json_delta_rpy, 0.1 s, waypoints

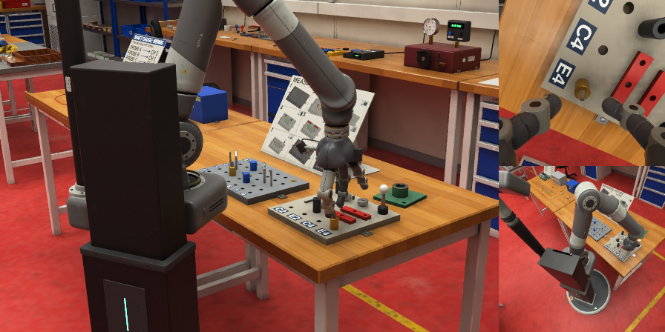R 276 -329 87, 0 0 -100, 100 -8 0, 45, tips 0 -35 176, 30 124 157, 0 33 178, -30 125 157. Base. Camera -1105 -778 674, 85 42 -32, 44 -90 -3

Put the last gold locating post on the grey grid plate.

{"arm": {"position": {"x": 0.4, "y": 0.6, "z": -3.6}, "rotation": {"roll": 0.0, "pitch": 0.0, "yaw": -0.1}, "grip": 0.28, "thumb": {"thumb_x": 0.0, "thumb_y": 1.9, "thumb_z": 0.0}, "index": {"index_x": 0.0, "index_y": -1.4, "index_z": 1.4}, "middle": {"middle_x": 0.0, "middle_y": -2.4, "middle_z": 0.0}, "ring": {"ring_x": 0.0, "ring_y": 0.1, "ring_z": -0.1}}}
